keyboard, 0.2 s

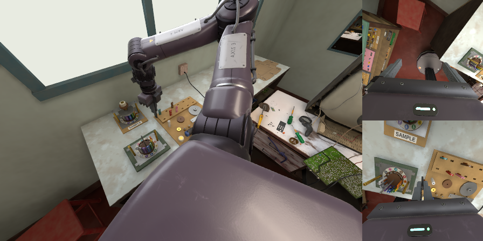R -137 445 436, 0 100 1, 50 0 86, 5. L -474 277 -42, 0 100 0, 45 0 89, 110. Base. Head -63 50. Camera 612, 0 77 64, 100 0 0

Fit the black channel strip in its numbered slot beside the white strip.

R> a27 r6 s46 e17 x5
